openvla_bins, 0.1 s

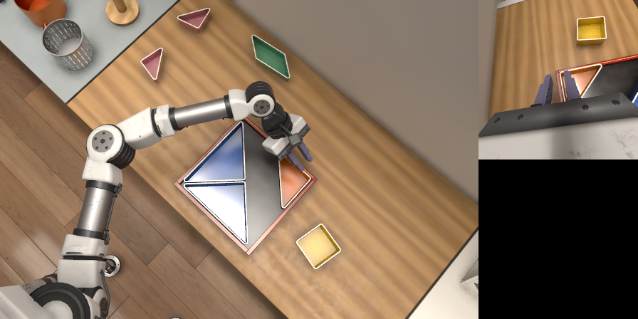R 166 6 1056, 53 64 55, -68 71 -18, 24. Base. Camera 1149, 0 -23 -97

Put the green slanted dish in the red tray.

128 128 128 128 128 128 55 129 130 128
